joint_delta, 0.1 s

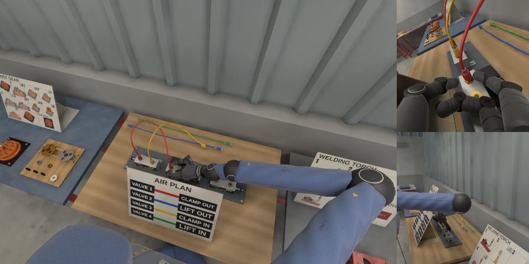R joints 93 37 -120 130 -10 -9 -166, 536 138 85, 2 83 -56, 88 -28 -38, 1, tips 0 -20 169, 15 31 178, -15 -25 119. Torso joints 709. Base. Camera 195 -134 1063, 52 19 -84, 33 -94 -1

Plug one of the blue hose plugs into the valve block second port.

R545510519505408512549501t500500500i500500500m500500500 T499 B500500500
